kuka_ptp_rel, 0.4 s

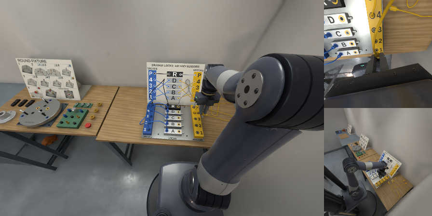R joints 5 18 95 -4 77 -16, 398 -45 173, -18 -4 -98, 20 -98 1, 13. Torso joints 502. Base. Camera 17 158 662, 63 4 -78, 6 -100 0

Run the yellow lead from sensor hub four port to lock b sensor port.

PTP_REL {A1 -2.49, A2 -10.58, A3 11.08, A4 5.73, A5 -16.59, A6 -8.09}
GRIP(0.0)
